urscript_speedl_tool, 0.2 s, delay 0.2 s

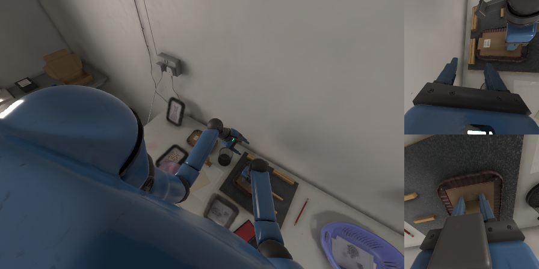R 255 858 287, 3 100 3, -74 0 67, 35. L 216 717 429, 70 71 -8, -58 50 -64, 62. Base. Camera 1746, 0 81 58, 100 0 0

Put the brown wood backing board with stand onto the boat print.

speedl(in_tool([0.002, -0.003, 0.004, 0.00, 0.00, 0.00]), a=5) # right
rq_move(120) # right
speedl(in_tool([0.000, 0.000, 0.000, 0.00, 0.00, 0.00]), a=5) # left
rq_move(86) # left
set_base([0.000, 0.000, 0.00])
